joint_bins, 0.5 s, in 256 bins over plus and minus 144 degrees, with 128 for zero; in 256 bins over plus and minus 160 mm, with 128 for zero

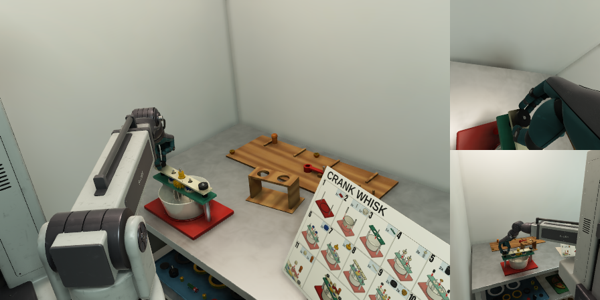R joints -56 92 23 0 -55 0, 381 517 1009, -1 -1 -100, 56 83 -1, 30, tips 15 25 122, 23 70 123, 7 70 123, -8 29 73, -18 31 65. Torso joints 696. Base. Camera -40 -710 1701, 42 78 -47, 84 -52 -11

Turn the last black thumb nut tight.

135 128 187 155 106 70 82 128 128 128 128 128 128 128 128 128 128 129 131 128 129 129 128 128 128 128
